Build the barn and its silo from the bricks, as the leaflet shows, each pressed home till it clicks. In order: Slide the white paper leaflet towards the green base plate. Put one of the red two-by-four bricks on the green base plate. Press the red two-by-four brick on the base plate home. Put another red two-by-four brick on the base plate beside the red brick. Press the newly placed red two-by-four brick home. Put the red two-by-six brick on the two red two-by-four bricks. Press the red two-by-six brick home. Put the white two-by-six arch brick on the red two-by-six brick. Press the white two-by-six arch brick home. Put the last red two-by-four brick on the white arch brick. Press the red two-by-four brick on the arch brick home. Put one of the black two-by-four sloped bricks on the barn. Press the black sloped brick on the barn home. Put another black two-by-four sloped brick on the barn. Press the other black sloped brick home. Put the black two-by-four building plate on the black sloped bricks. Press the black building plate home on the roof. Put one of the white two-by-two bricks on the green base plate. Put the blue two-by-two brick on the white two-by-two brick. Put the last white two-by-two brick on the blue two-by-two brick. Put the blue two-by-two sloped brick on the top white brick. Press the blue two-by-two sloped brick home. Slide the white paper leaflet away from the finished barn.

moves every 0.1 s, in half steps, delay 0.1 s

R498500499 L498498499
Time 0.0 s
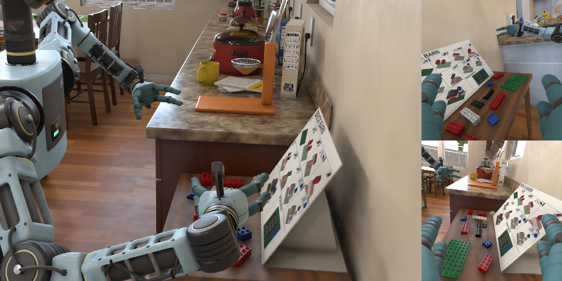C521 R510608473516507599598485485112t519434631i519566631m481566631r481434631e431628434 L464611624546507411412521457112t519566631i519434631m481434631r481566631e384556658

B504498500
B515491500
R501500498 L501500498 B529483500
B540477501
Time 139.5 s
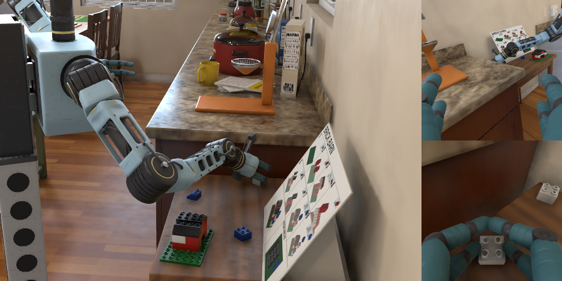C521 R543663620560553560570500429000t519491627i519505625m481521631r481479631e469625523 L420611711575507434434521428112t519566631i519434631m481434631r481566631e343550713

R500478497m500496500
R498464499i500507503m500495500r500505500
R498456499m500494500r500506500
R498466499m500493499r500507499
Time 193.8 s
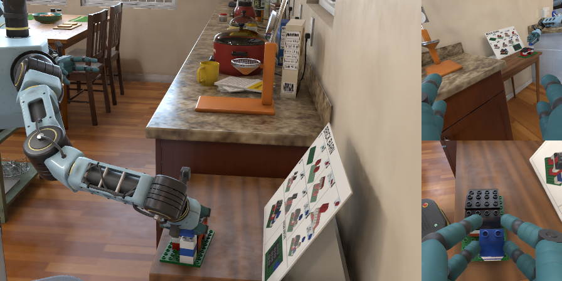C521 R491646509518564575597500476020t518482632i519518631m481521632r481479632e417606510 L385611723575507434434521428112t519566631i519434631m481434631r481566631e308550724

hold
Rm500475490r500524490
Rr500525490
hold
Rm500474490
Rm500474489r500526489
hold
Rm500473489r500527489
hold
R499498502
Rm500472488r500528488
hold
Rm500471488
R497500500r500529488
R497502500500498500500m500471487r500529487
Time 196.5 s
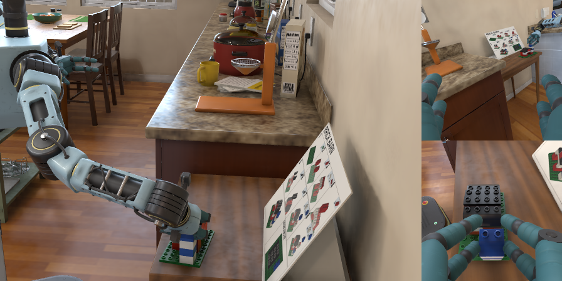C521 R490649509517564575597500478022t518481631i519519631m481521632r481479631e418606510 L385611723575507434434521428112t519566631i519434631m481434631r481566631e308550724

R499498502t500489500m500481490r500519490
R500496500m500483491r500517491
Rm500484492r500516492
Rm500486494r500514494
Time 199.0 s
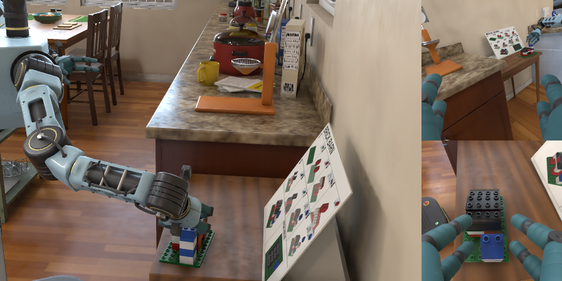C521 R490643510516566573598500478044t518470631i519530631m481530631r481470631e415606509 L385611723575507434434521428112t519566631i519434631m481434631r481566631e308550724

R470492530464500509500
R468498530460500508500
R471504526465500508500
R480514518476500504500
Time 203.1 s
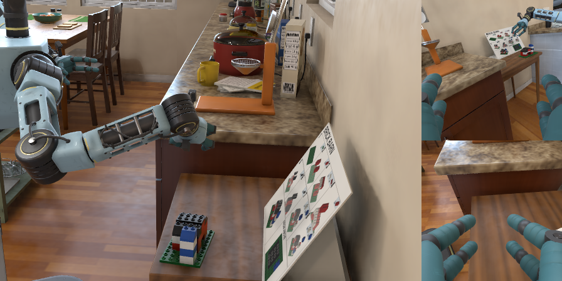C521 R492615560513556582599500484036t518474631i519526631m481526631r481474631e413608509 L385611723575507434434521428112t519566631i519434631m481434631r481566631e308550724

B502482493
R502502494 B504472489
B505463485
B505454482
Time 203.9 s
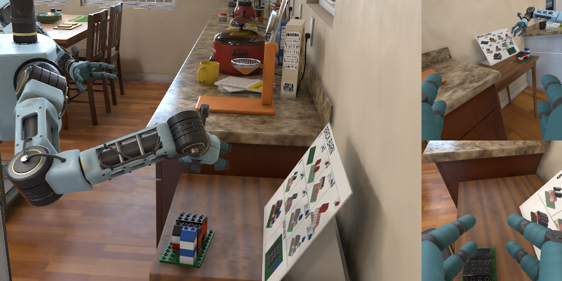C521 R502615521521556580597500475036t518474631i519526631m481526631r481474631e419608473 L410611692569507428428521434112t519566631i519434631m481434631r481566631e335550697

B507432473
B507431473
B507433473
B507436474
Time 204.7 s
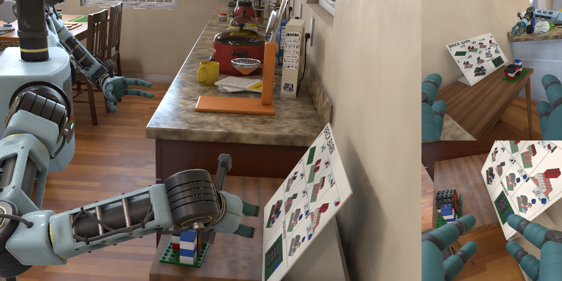C521 R511615452532556577592500461036t518474631i519526631m481526631r481474631e421608418 L445611635557507418419521445112t519566631i519434631m481434631r481566631e371550653

B504469487
B503479491
B501489496
hold
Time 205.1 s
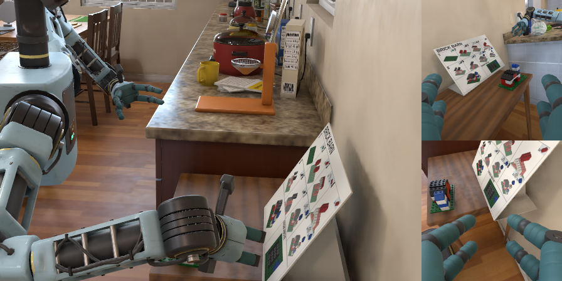C521 R511615436535556575591500458036t518474631i519526631m481526631r481474631e421608408 L451611621554507416417521448112t519566631i519434631m481434631r481566631e377550644

hold
hold
hold
hold
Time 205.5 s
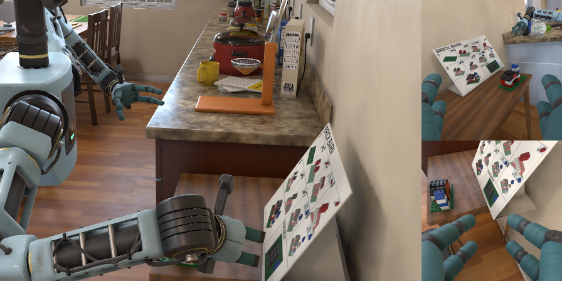C521 R511615437535556575591500458036t518474631i519526631m481526631r481474631e421608408 L451611622554507416417521448112t519566631i519434631m481434631r481566631e377550644

hold
Re506516508
Re513528513
R505500504502500501500e521532515
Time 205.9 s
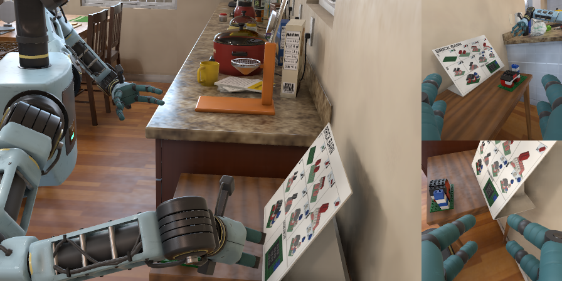C521 R511615436535556575591500458036t518474631i519526631m481526631r481474631e421610409 L451611621554507416417521448112t519566631i519434631m481434631r481566631e377550644

R517502511503500505500e528518510
R535506526508500512500
R561508545513500519500
R581514558518500525500
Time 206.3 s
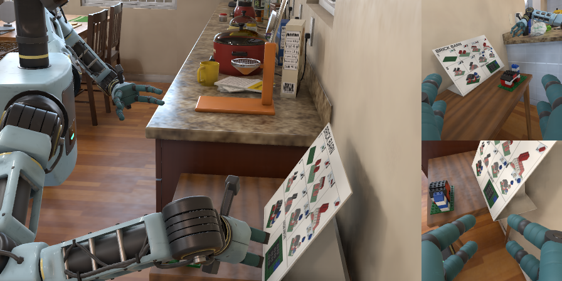C521 R515616439532555577591505458036t518474631i519526631m481526631r481474631e428610410 L451611621554507416417521448112t519566631i519434631m481434631r481566631e377550644

R594520561521502528500e591444499
R599528560522504530500e606480525
R601536559522506530500
R600542564520506529500
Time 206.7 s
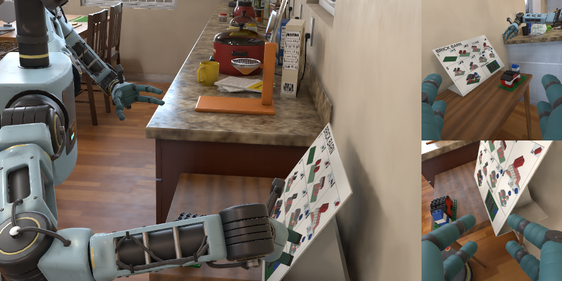C521 R530620449523550583588525460036t518474631i519526631m481526631r481474631e445605412 L451611622554507416417521448112t519566631i519434631m481434631r481566631e377550644

R597546568520504529500
R586544565518504525500
R567536554512504520500
R544526538507502513500
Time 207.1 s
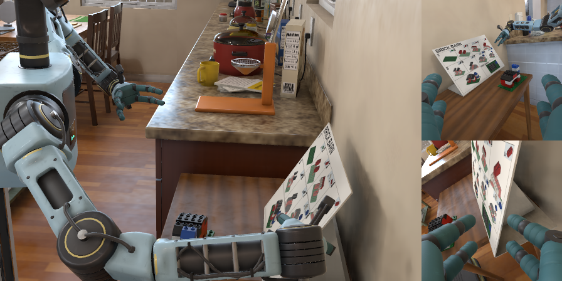C521 R545627459517543589582544463036t518474631i519526631m481526631r481474631e463609426 L451611621554507416417521448112t519566631i519434631m481434631r481566631e377550644

R522514520
hold
R502500501500502500500
hold
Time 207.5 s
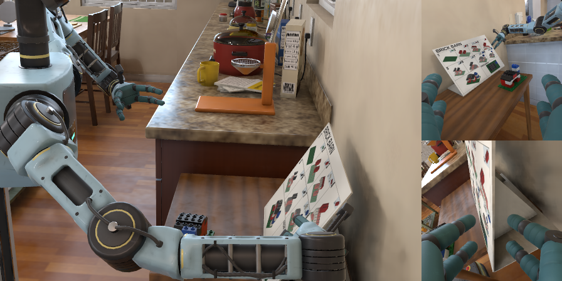C521 R549629463515542590580548464036t518474631i519526631m481526631r481474631e466609429 L451611622554507416417521448112t519566631i519434631m481434631r481566631e377550644

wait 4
R498498499
hold
hold
R500504510
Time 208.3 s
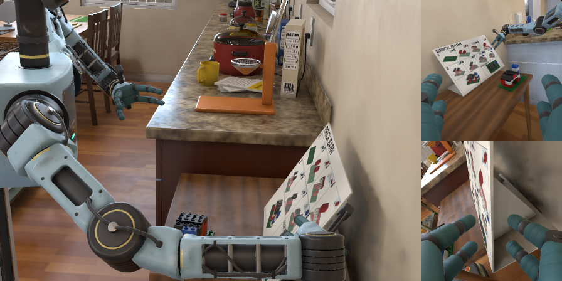C521 R550629463516542589579548463036t518474631i519526631m481526631r481474631e466609429 L451611622554507416417521448112t519566631i519434631m481434631r481566631e377550644

R501510521
R502516535
R503518544t500505500i500495500m500494500r500505500
R503516541
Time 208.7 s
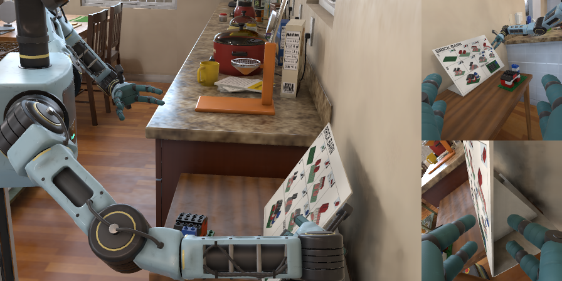C521 R550631467516542589580548463034t518475631i519525631m481525631r481475631e466611431 L451611622554507416417521448112t519566631i519434631m481434631r481566631e377550644

R503512531t500505500i500495500r500505500
R500506518t500505500i500495500m500494500r500505500
Rt500505500i500495500m500494500r500505500
Rt500505500i500495500m500494500r500505500
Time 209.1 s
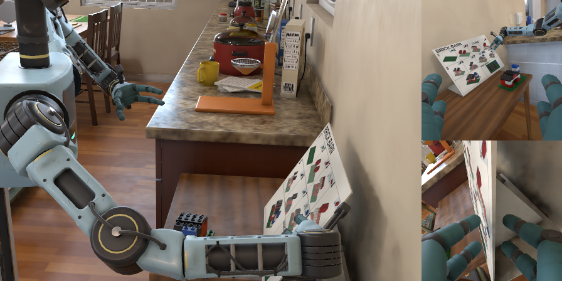C521 R551633472516542589579548463021t518482631i519519631m481518631r481481631e466612432 L451611622554507416417521448112t519566631i519434631m481434631r481566631e377550644

Rt500505500i500495500m500494500r500505500
Rt500505500i500495500m500494500r500505500
Rt500505500i500495500m500494500r500505500
Rt500506500i500495500m500494500r500505500
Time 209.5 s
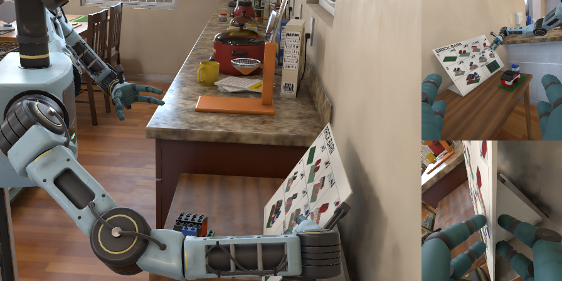C521 R551633472516542589579548463010t518487631i519513631m481511631r481487631e466612432 L451611622554507416417521448112t519566631i519434631m481434631r481566631e377550644

R498500499t500501500i500495500m500494500r500505500
Ri500495500m500499500r500505500
R499500502i500495500r500505500
R498500509t500500499i500495500r500505500
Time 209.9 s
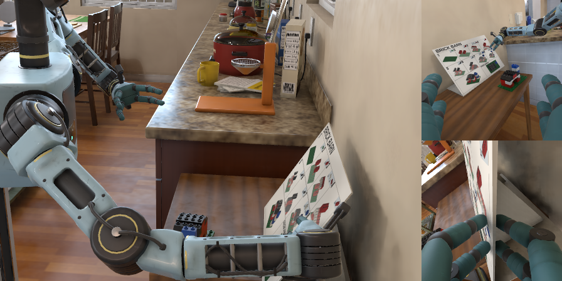C521 R551633472516542589580548463004t518487632i519508631m481509632r481491631e466612432 L451611622554507416417521448112t519566631i519434631m481434631r481566631e377550644

R500500518t500510496i500489495m500486494r500511495
R501500537t500517492i500479487m500474486r500522487
R501500555t500522488i500471479m500466477r500530478
R502500571r500529480
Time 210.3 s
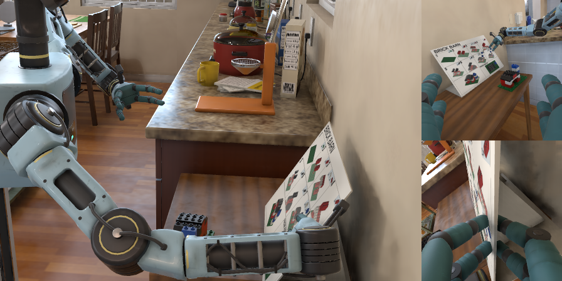C521 R551633476516542589580548463000t518491630i519504630m481508631r481494630e466613433 L451611621554507416417521448112t519566631i519434631m481434631r481566631e377550644

R500500582i500473480
R501500588t500519490
R502498589e506512521
R502500589e508510522
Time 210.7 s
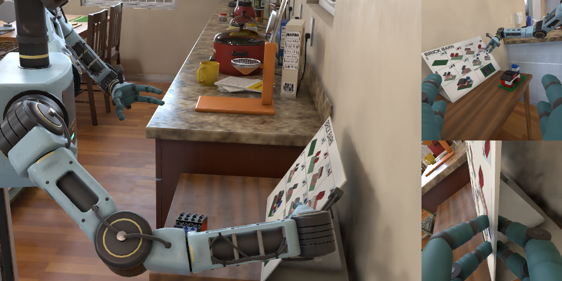C521 R552633490515542589580548464000t518492630i519504630m481507631r481495630e467616436 L451611622554507416417521448112t519566631i519434631m481434631r481566631e377550644

R502500584
R500500572
R500498560t500514493i500479486m500474484r500522486
R500498544t500505498i500492496m500491496r500508496
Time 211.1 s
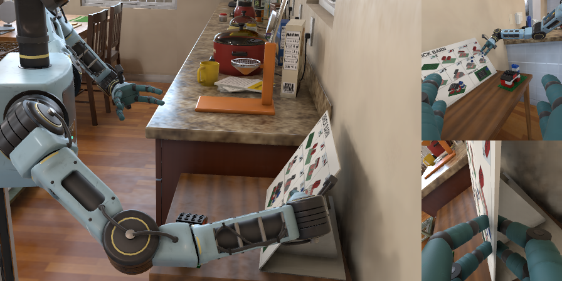C521 R552633503515542589580548464000t518491630i519505630m481507631r481494630e469617440 L451611622554507416417521448112t519566631i519434631m481434631r481566631e377550644

R500500531t500499500i500501500m500501500r500499500
R499500517t500497500i500503500m500503500r500497500
Rt500495500i500505500m500505500r500495500
Rt500485501i500517500m500516499r500483500
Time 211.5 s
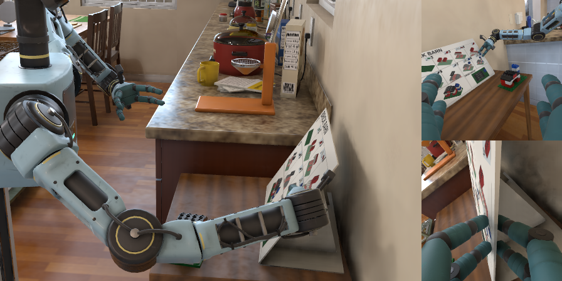C521 R552633507516542589579548463004t518488630i519508630m481511632r481491630e469618441 L451611622554507416417521448112t519566631i519434631m481434631r481566631e377550644

Rt500487501m500514499r500485500
Rt500493501i500512501m500510500
R498498496m500503499r500496500
R498494490m500501500
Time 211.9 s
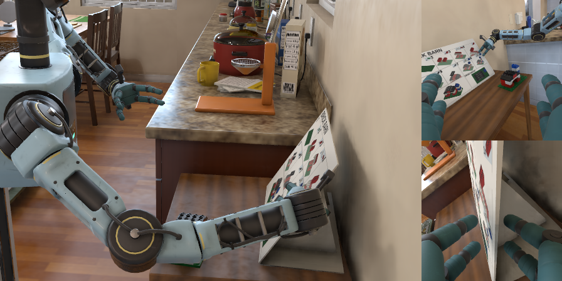C521 R552633507516542589579548463030t518477631i519523631m481523631r481477631e469618441 L451611622554507416417521448112t519566631i519434631m481434631r481566631e377550644

R495490483m500499500
R492484468
R488480457t500494500i500506500m500506500r500494500
R474474453501500498500t500482500i500518500m500518500r500482500
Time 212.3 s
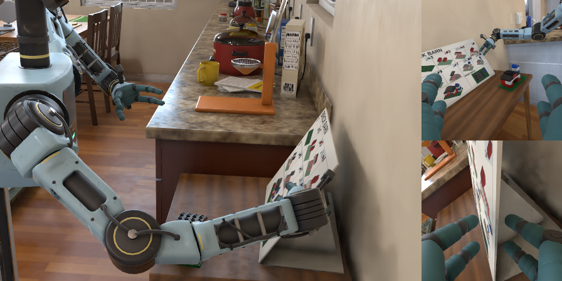C521 R552631503516542589579548463032t518476631i519524631m481524631r481476631e468617439 L451611622554507416417521448112t519566631i519434631m481434631r481566631e377550644

R456472459t500481500i500519500m500519500r500481500
R437472467
R425472475
R427476482
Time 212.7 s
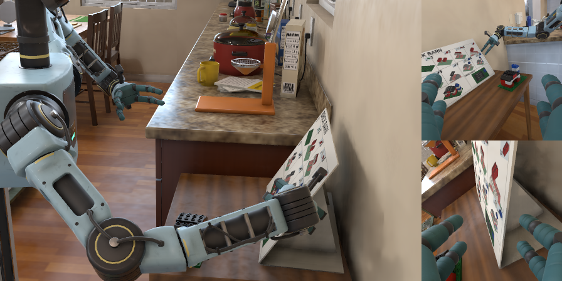C521 R543627497517542589580548463068t518458631i519542631m481541631r481459631e461618430 L451611622554507416417521448112t519566631i519434631m481434631r481566631e377550644

R438480488
R459488493m500501500
hold
hold
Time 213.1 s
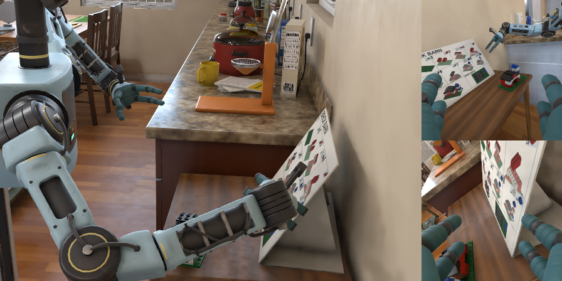C521 R535625496516542589580548463069t518457631i519543631m481542631r481458631e455618425 L451611622554507416417521448112t519566631i519434631m481434631r481566631e377550644

hold
hold
hold
hold
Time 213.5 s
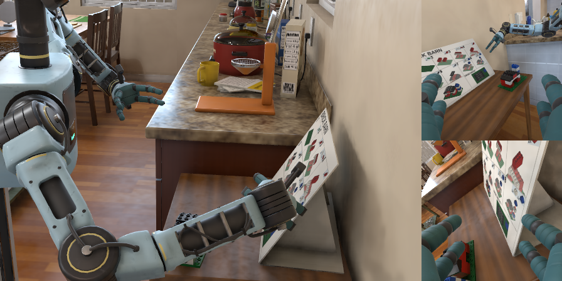C521 R535625496516541590580548464069t518457631i519543631m481543631r481458631e455618425 L451611622554507416417521448112t519566631i519434631m481434631r481566631e377550644

hold
hold
hold
hold
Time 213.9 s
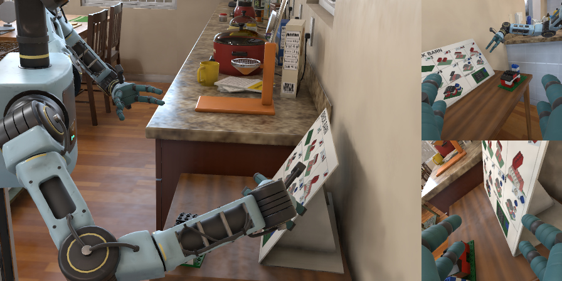C521 R535625496516541590580548464069t518457631i519543631m481543631r481458631e455618425 L451611622554507416417521448112t519566631i519434631m481434631r481566631e377550644

done
